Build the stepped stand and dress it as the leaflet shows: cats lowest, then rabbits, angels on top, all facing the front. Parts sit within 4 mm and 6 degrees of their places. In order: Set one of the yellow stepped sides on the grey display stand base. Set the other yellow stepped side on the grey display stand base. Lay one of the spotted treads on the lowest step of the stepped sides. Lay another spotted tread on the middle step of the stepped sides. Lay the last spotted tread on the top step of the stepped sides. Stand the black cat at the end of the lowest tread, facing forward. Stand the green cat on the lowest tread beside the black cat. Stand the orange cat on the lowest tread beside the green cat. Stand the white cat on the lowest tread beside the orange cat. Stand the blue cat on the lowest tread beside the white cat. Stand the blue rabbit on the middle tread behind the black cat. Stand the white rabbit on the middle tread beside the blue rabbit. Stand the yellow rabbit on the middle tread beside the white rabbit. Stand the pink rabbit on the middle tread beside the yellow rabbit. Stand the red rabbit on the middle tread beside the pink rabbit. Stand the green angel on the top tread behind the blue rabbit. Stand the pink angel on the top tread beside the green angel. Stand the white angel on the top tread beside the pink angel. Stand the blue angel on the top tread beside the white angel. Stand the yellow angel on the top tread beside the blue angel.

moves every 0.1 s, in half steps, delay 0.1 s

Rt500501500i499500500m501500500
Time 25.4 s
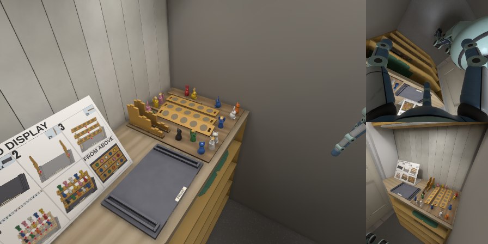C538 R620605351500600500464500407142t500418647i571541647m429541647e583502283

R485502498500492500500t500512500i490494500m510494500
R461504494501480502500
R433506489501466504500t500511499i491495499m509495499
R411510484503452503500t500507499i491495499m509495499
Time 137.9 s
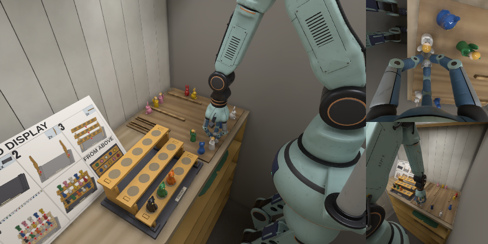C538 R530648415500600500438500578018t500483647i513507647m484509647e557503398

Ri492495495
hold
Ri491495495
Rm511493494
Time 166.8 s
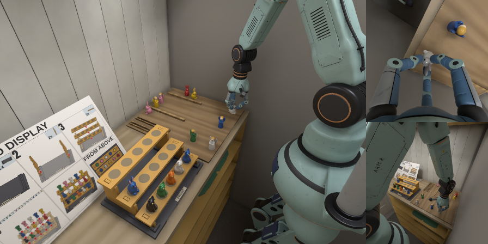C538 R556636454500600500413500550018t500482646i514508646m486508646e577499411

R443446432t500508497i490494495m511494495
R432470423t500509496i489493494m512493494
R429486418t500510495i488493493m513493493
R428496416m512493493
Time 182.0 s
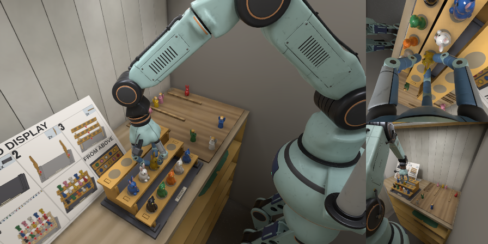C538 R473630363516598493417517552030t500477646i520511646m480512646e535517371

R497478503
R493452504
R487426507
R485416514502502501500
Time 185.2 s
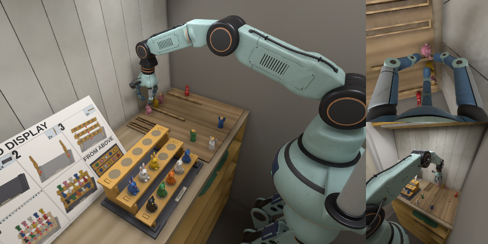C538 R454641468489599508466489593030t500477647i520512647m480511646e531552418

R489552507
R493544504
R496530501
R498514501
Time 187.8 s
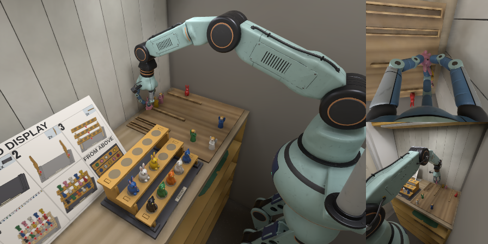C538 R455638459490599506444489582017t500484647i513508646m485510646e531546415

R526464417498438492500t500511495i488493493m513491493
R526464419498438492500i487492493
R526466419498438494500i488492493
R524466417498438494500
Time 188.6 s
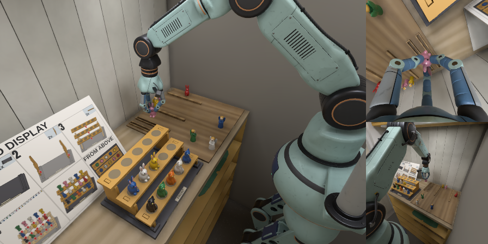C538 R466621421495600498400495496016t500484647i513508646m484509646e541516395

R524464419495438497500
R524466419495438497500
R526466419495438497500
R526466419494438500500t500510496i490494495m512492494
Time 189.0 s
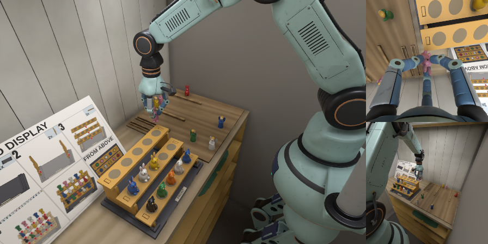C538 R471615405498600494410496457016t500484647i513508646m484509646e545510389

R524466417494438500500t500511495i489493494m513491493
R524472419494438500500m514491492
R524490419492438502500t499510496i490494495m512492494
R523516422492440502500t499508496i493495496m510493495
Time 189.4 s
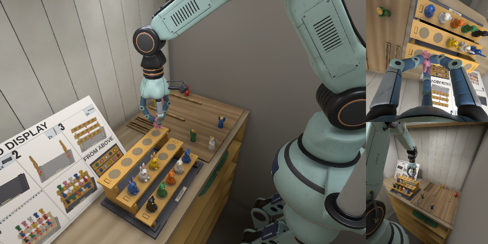C538 R476608387501600490439493421016t500484647i513508646m485509646e550503382

R519554439494454502500
R511582462496470501500t499508496
R506580482t499509496i492494496
R500560494498496501500t499510496i490494495m512492494
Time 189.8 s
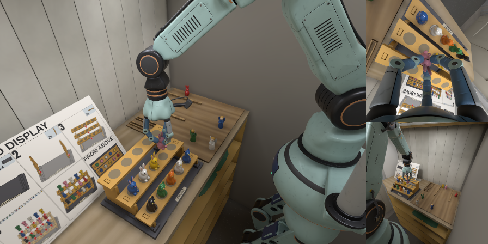C538 R480621375504599488466490407017t500484647i513508646m485509646e548505378

R499532498t499511495i489493494m513491493
R500510500t499511495
Rt499511495
Rt499511495
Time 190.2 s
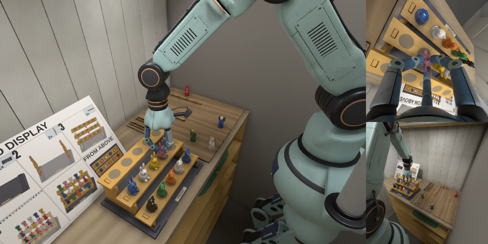C538 R480627375503599487466489406017t500484647i513508646m485509646e544508378

hold
R502504501501496502500
R503510503501494502500
R502514501
R502516499502498499500t499508496i492495496m510493495
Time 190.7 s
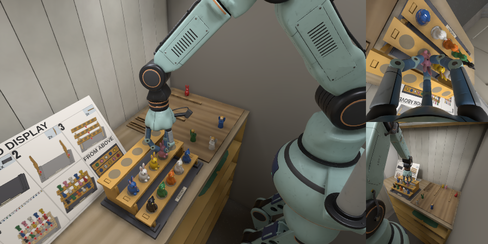C538 R480628375503599487469489406017t500484647i513508646m485509646e544508378

R500510500t500503499i497498499m503498499
Rt500499500i501501500m499501500
Rt500497500i503502500m497502500
Rt500495500i504502500m495502500
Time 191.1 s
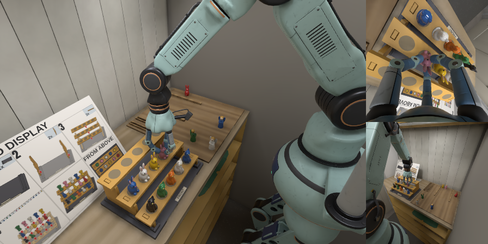C538 R480630375503599488469490405019t500483647i514509647m484510647e543509378

R500502500t500493500i506503500m494503500
Rt500495500m496502500
Rt500498500m499500500
Rm501499500
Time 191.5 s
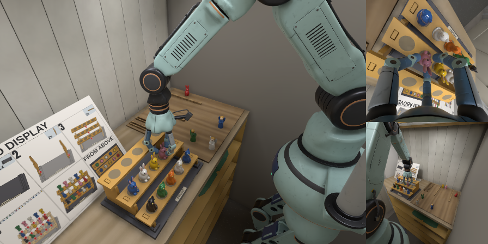C538 R480630375503599488469490405032t500476647i520512647m479512647e543509378

hold
hold
R499478502
R500454508
R504440530502500499500
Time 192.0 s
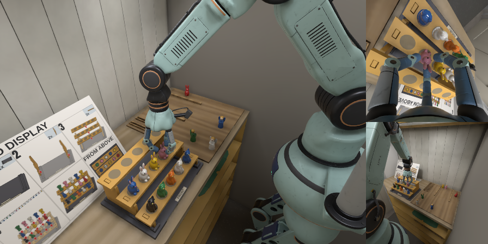C538 R480625376503599488469490405031t500477647i520512647m480512647e545507378

R506440554506500498500
R508464578508500498500
R512494594512500497500
R513508602514500498500
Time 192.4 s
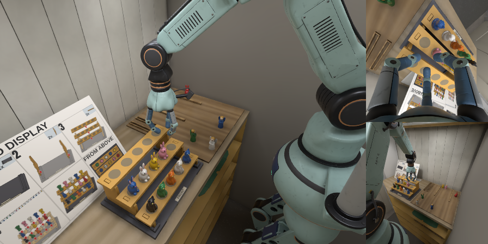C538 R482617392504600494469495405031t500477647i520512647m480511647e550504383

R514508602512500499500
R514508602512498499500
R515508604514498496500
R514508602515500496500
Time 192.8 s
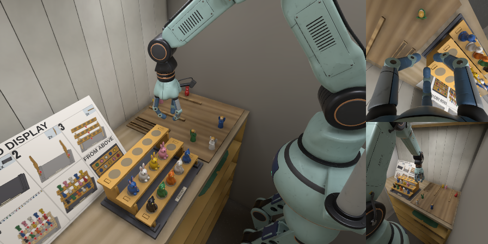C538 R486619415506600502470504405031t500477647i520512647m480511647e550506390

R514508602514500498500
R514508602514500498500
R514508602514500498500
R514508600514500498500
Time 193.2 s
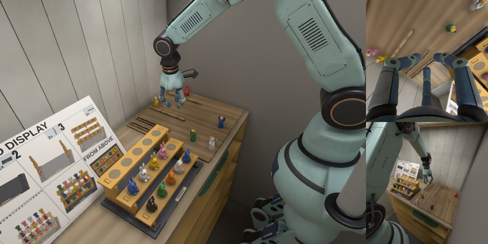C538 R489621437507599512470514406031t500477647i520512647m480511647e549509398

R514508600514498498500
R514506602514498498500
R514508602514500496500
R514508602514500496500
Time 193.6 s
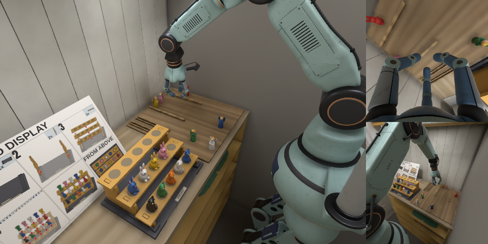C538 R493623460509597521471523407031t500477647i520512647m480511647e548514406

R514508602514500498500
R514508602514500498500
R514508602514500498500
R515508604514498498500
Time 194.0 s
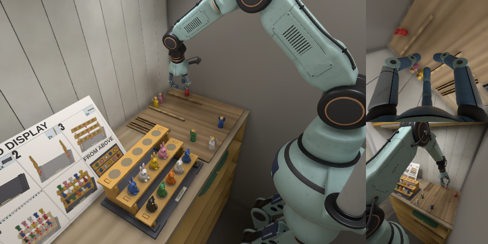C538 R496624482511595530472532409031t500477647i520512647m480511647e548521415

R514512600514498498500
R514530593512500499500
R513546581510500499500
R509550558
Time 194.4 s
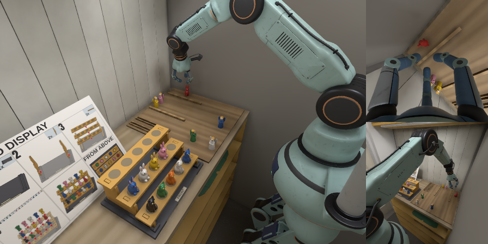C538 R500630503512592537473539412031t500477647i520512647m480511647e547531425

R504542532
R504524514
hold
hold
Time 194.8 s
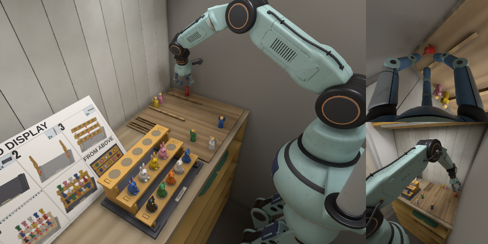C538 R501636507512592538473540413031t500477647i520512647m480511647e546536428

hold
R499518504500502500500
R501538512
R505554519500502500500
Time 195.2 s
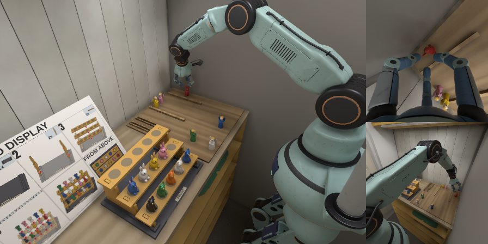C538 R501639508512592538472540413031t500477647i520512647m480511647e546537428

R506556523
R505546519
R506532513502500499500
R502514508
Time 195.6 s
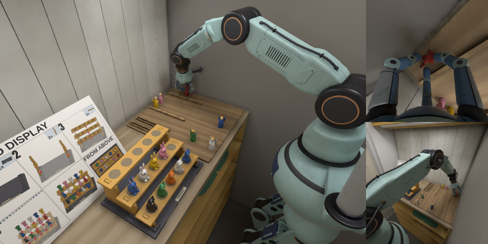C538 R502650512513591539472541413031t500477647i520512647m480511647e545547433

hold
hold
Rt500506500i496497500m504498500
hold
Rt500506500i496497500m504498500
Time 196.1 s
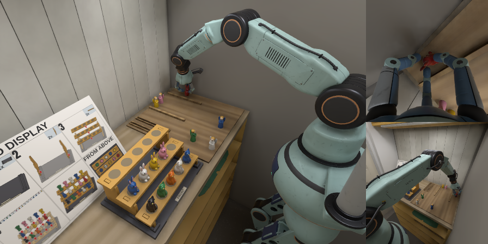C538 R502650513513591539472541413027t500479647i519511647m481511647e545548433

Rt500506500i495498500m504498500
Rt500506500i495498500m504498500
Rt500501499i499500500m504497500
Rt500504498i496497498m503498499
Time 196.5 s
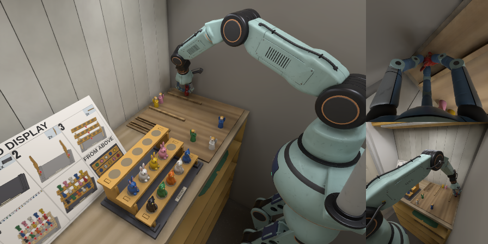C538 R502650513513591539472541413019t500484648i516510648m485509647e545548433

Rt500508496i491494495m508495496
Rt500511495i489493494m510495494
hold
Ri488494494
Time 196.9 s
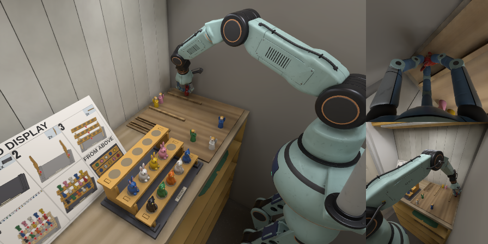C538 R502650512513591539472541413017t500485647i516508647m486508646e545548433

Rt500510495i487493493m511494494
Rt500511495i485493492m513493493
Ri485492492
hold
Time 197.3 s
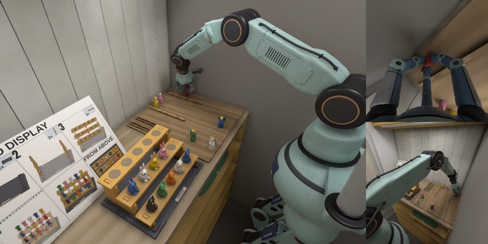C538 R502650512513591539472541413016t500486646i516508647m486508646e545548433

R500500500m514493493
R501480498500502500500i484493492m514494493
R499458488499506502500
R495446456497518505500t500506497i489495494m510496495
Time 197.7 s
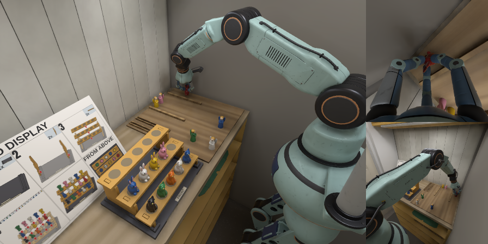C538 R502646511513592538470540414015t500487646i515509647m486508646e545544432

R490446424493530506500
R487458404492538508500i488494494
R485468396492542508500t500508496i487493493m512495494
R486472394491544506500t500509496i485493492m513495493
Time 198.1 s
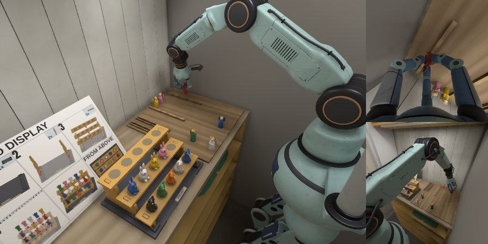C538 R500637495515594531449535421015t500487646i515509646m486508646e545535425

R486474394491544504500m514495493
R486474394491544504500
R486474394493544504500i484492492
R486474394494544502500
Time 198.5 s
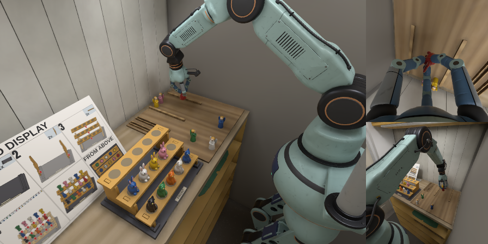C538 R497631469520596519423528443015t500487646i515509646m486508646e544524413

R484472393494546500500
R484474393494546500500
R484474393494544500500
R486474394493544498500
